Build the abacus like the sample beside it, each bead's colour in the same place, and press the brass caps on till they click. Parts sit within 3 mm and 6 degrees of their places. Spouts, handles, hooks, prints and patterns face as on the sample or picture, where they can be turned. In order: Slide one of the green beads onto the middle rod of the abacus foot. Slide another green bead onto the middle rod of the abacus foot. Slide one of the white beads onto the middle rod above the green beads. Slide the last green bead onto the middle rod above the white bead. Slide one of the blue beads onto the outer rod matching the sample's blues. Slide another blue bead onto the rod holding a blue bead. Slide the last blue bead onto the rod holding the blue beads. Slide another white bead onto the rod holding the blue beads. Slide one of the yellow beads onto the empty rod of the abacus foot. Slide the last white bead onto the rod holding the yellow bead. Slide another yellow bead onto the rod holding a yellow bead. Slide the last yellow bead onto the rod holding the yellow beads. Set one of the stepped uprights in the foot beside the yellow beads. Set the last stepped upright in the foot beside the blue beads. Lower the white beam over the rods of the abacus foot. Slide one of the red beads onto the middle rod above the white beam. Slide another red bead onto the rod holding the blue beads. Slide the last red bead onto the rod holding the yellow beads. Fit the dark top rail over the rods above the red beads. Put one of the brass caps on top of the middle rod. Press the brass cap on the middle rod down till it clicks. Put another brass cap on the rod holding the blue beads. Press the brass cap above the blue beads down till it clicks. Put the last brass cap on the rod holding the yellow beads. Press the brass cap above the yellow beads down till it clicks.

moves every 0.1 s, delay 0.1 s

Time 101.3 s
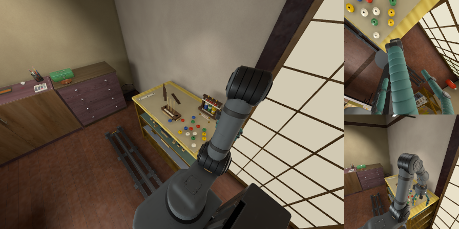C545 R577657358500600500576500565128e551546320

hold
B502500498
B507500493
B513500486
B520500479
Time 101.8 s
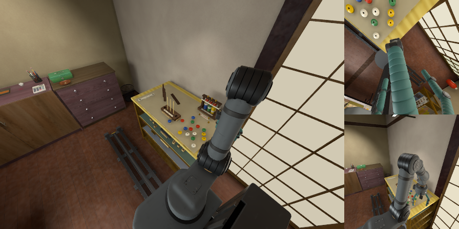C545 R577657358500600501576500565128e551546320

B527501473
B534502466
B540503460
B546504455
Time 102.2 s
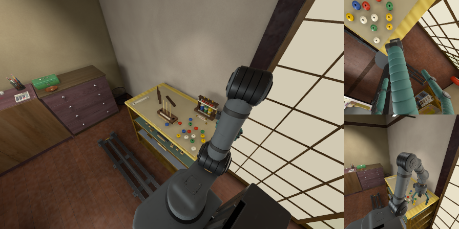C545 R577657358500600501576500565128e552546319

B552506450
B556510445
B560513441
B564516439
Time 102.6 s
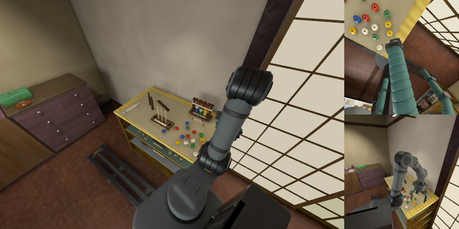C545 R577657358500600500576500565128e553546318

B566520436
B567523434
B566526434
B565531434
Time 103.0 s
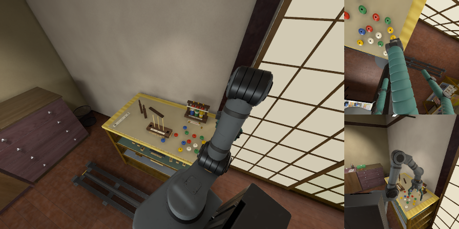C545 R577657358500600500576500565128e554546319

B563534434
B560535435
B555537438
B551538441
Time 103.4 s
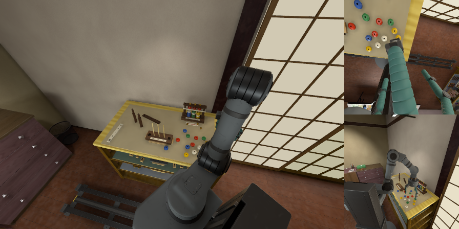C545 R577657358500600501576500565128e554546319

B546537444
B540536448
B535534452
B530531458
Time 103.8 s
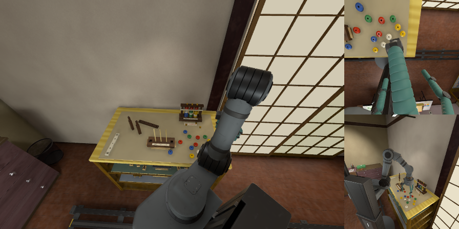C545 R577657358500600500576500565128e554546320

B524527464
B519523470
B515518476
B510513483
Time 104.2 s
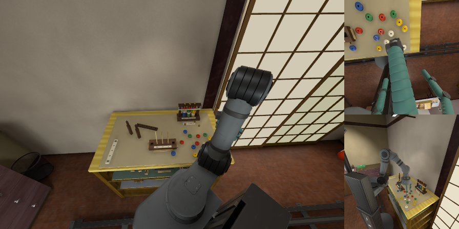C545 R577657358500600501576499565128e553546320

B505508490
hold
hold
hold
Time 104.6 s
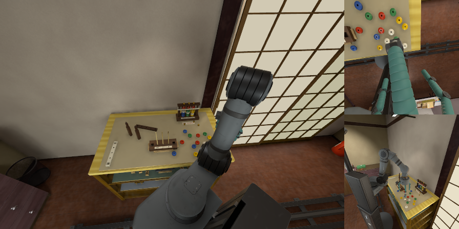C545 R577657358500600501576499565128e552546320

hold
hold
hold
hold
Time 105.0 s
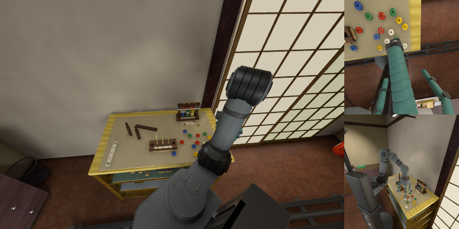C545 R577657358500600500576500565128e552546320

R496498504500500500460
R491497510500500500460
R483507519500501500460
R477519527500502500460
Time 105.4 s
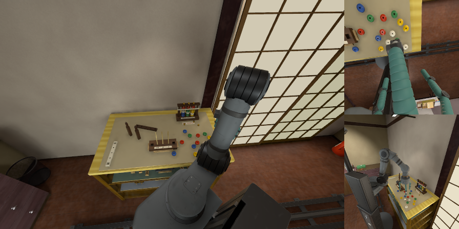C545 R574657361500600501576499565122e550546321

R472527532500502500460
R470530534500502500460
R469531535500502500460
R469530535501502500460
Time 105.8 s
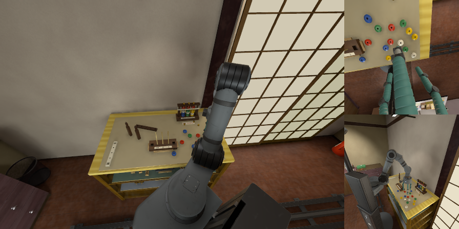C545 R564667373500600500578500562092e548550336

R469531535501502500466
R470531535501502500500
R470532535501502500500
R471533533501502500500
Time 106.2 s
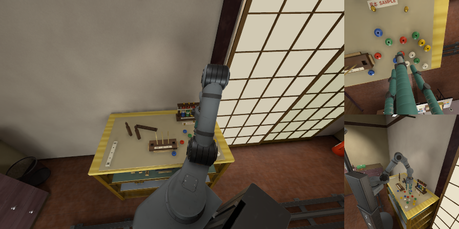C545 R549682390500600499580500560051e542559355

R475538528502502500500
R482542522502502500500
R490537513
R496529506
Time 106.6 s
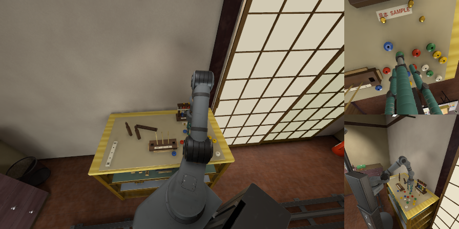C545 R539699401501600499582500557049e535572371

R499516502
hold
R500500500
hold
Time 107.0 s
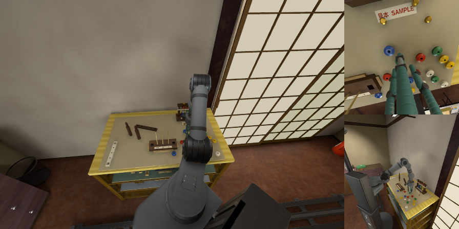C545 R539705402500600500582499557049e534578375

hold
hold
R499494500
R497489500500501500500
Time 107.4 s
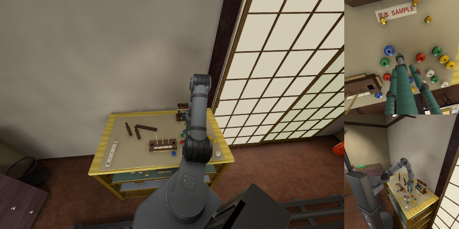C545 R539705402500600500582499557049e534578375

R496490500500507500500
R496495500500514500500
R496498501500518500500
R496498501500518500500
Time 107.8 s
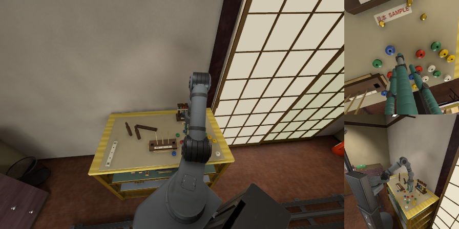C545 R537701402500600501588499548049e533575374

R495498500500518500500
R495498500500518500500
R495499500500518500500
R496501500500518500500
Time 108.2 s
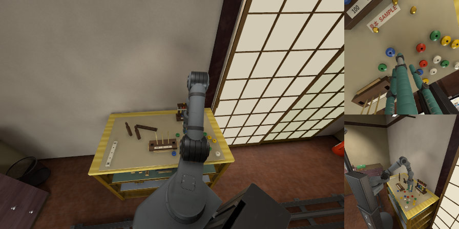C545 R535700402500600501598500519049e531575374

R496502500500518500500
R496504501500516500500
R496508501500510500500
R496512501
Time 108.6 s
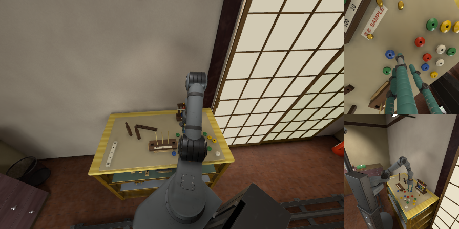C545 R533702402500600500600500494049e529575375

R498509500
R500504499
hold
hold
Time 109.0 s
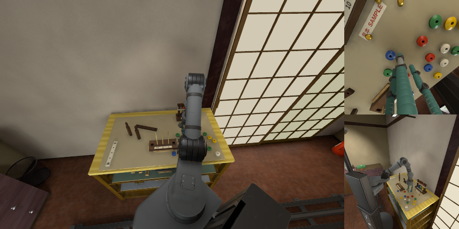C545 R533705402500600500600500493049e528578376

hold
R496494501
R491489501500499500500
R488490500500492500500
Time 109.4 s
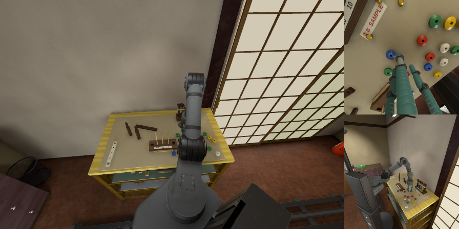C545 R531703402500600501600500493049e528577376

R487495500500486500500
R487497501500483500500
R487498501500482500500
R487498500500481500500
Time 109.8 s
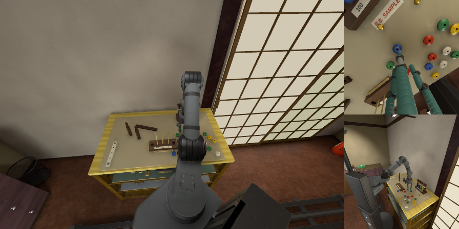C545 R526701403500600501599500514049e524575375

R487499500500482500500
R487500501499482500500
R487500501499482500500
R487501501500483501500
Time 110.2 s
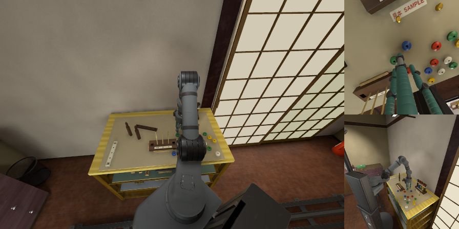C545 R521700403500600500593499537049e520574375

R487504501500484501500
R489509500500490500500
R491512500500496500500
R495509500
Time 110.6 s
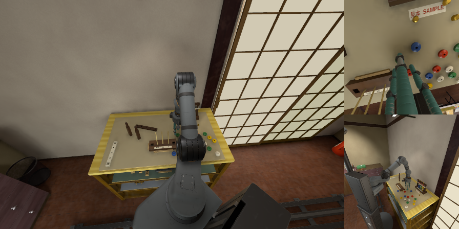C545 R515703403500600500582500557049e516576376

R499504500
R500501500
hold
hold
R500506501
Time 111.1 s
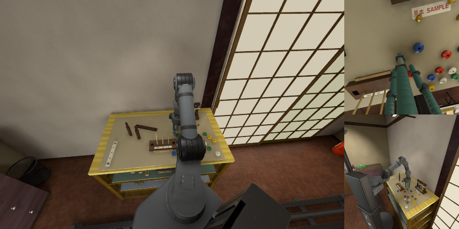C545 R514705403500600500582500557049e515578377

R500512501
R500515501
R500515500500500500460
R500510500501500500460
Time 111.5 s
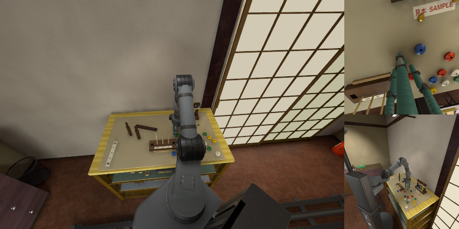C545 R514709403500600500582500557049e515581379

R500504500501500500460
R500500500500500500460
R500500499500500500466
hold
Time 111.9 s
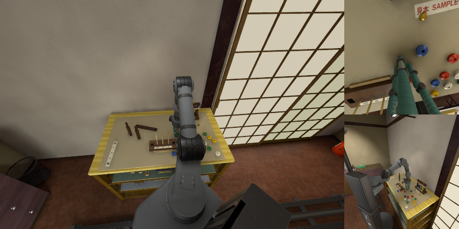C545 R514712403500600500582500557033e515583380

hold
R500490500
R500479500
R500465500
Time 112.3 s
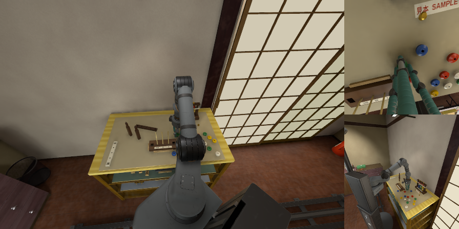C545 R514711403500600501582500557032e515582379

R500456500
R499450499
R497449497
R491450492
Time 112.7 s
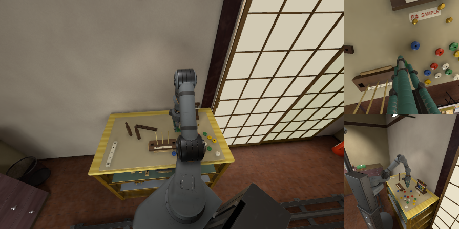C545 R514695404500600501582499557032e516569370

R485453487
R477460481
R471466475e488480468
R465474471e486484470
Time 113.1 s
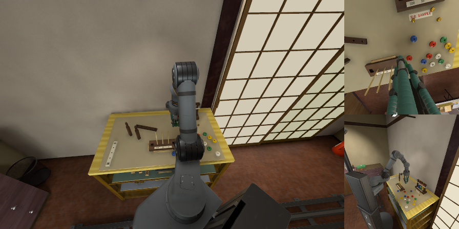C545 R508672398500600502582499557032e513556356

R463481469
R463487469
R466491471
R475500479
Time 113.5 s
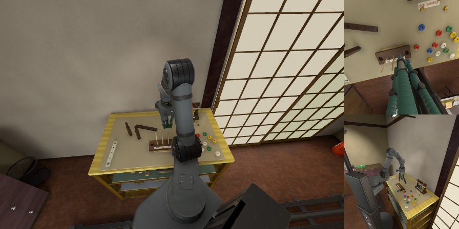C545 R493663386500600502582499557032e506550343

R485507487
R493508495
hold
hold
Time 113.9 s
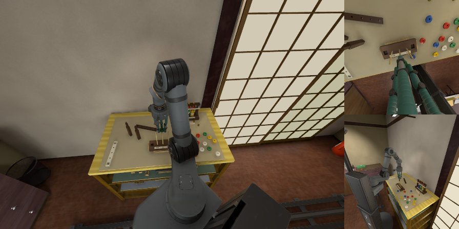C545 R485664379500600501582500557032e502549340

hold
hold
hold
R500507500
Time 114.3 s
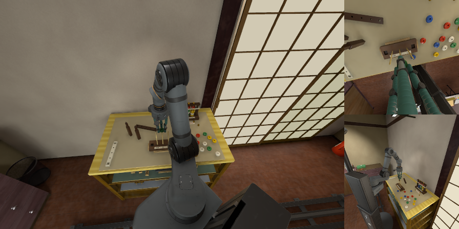C545 R485665379500600501582500557032e502549340

R500515500
R500522500
R500527501
R500537501
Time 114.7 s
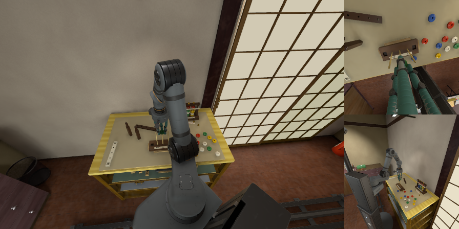C545 R485672379500600500582500557032e500551344

R500546500
R499551500
R499551500
R500542499
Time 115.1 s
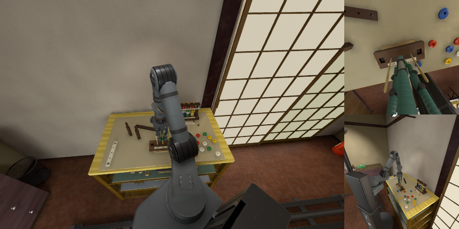C545 R485692379500600500582500557032e494561358

R500531499501500500510
R500518500500500500508
hold
R500501501
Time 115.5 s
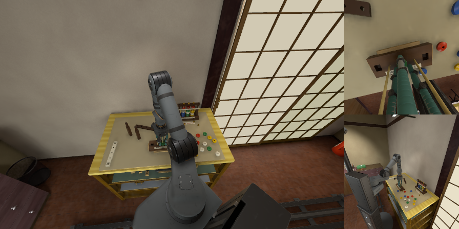C545 R485704379500600500582500557039e489572368

R500500500
hold
hold
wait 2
R500489499
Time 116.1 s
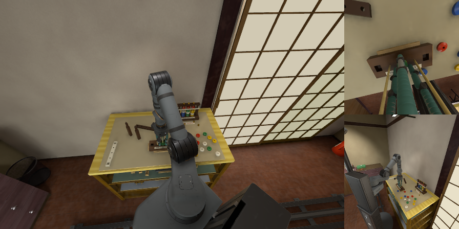C545 R485704379500600500582500557040e489572368

R500476500
R500462500
R500453500
R500447500
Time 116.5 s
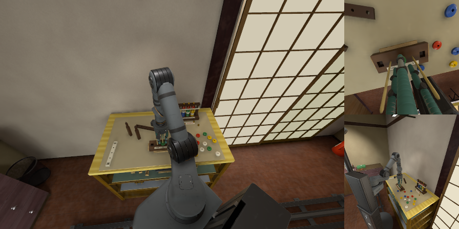C545 R485697379500600500582500557040e492564362

R501445500
R501445500
R502448500
R509459503
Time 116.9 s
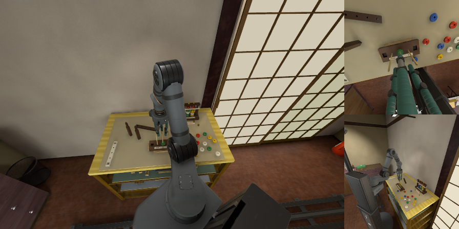C545 R485671379500600501582500557040e500551345

R518474506500499499500
R530493510500498500500
R541509513499497500508
R547519515499496500500
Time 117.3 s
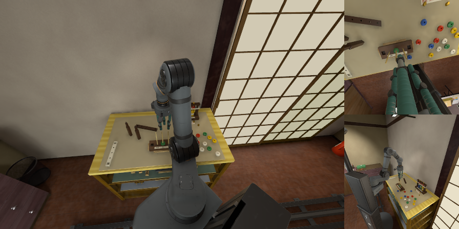C545 R492659382500600501581499559040e507548338

R549522516500495500500
R549522515500495500500
R549522515501496499500
R549522516501496499500
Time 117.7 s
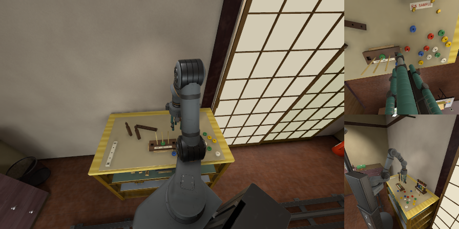C545 R510667387500600500577500563048e518551347

R548522516501495500500
R549522515500495500500
R549522515500496499500
R548522515501496499500
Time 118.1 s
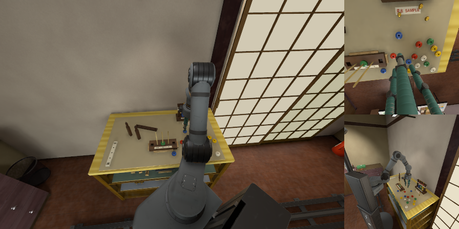C545 R531676393499600500573500569048e531558357

R548522515501496499500
R549522515501496500500
R548523515501496500500
R543528514501496499500
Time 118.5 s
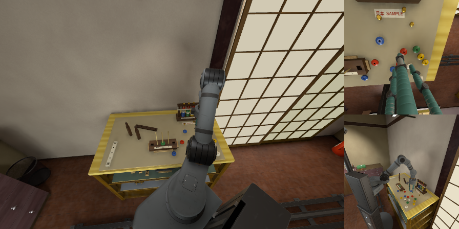C545 R555687400500600500568501574048e545568365

R536533512501497499500
R522532508
R511526504
R503515502
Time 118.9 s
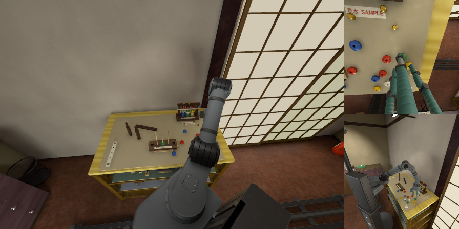C545 R571701405500600500564501576048e556581370

hold
hold
R499500500
hold
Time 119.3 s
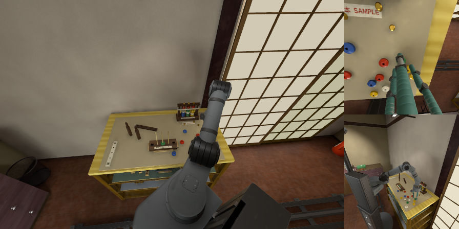C545 R572705405500600500565500576048e557584372

hold
R499506500
R499512501
R499515501
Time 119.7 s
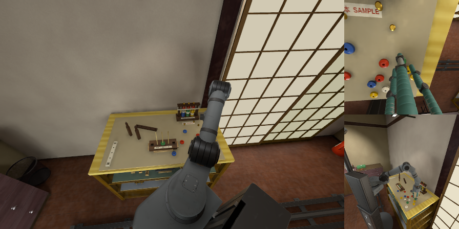C545 R571706405500600500565500576048e557585372

R500515501500499500460
R500510500500499500460
R500504500500500500460
R500500500500500500460
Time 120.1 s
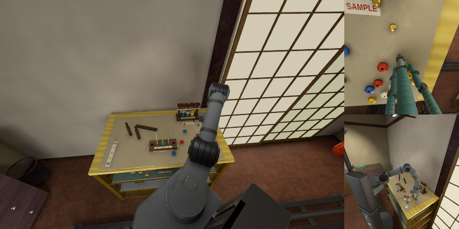C545 R571712406500600500564500577040e558590374

R500500500500500500464
hold
hold
hold
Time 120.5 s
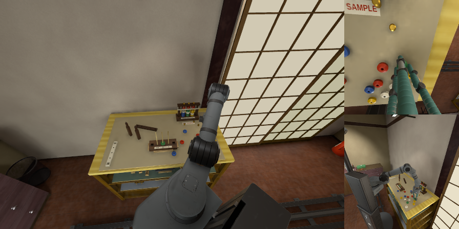C545 R571712406500600500564500577032e558590374

hold
R499490500
R496478499
R488466496
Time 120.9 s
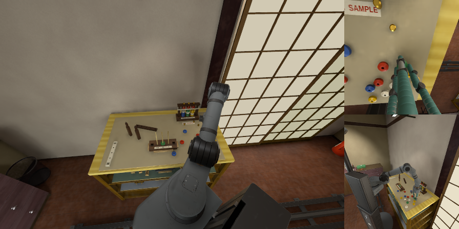C545 R571709406500600500564499577032e557588374

R479460493500501500500
R468461490500503500500
R460466487499504500500
R455471486499504500500
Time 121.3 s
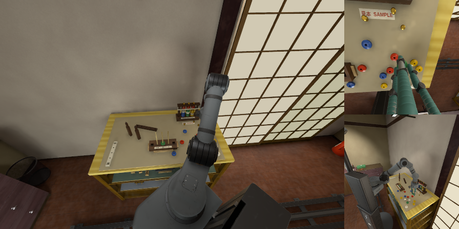C545 R560693402501600502566498575032e550574368

R453476485499504501500e471476484
R452478485499505501500
R453478484499505501500
R452478485499504501500
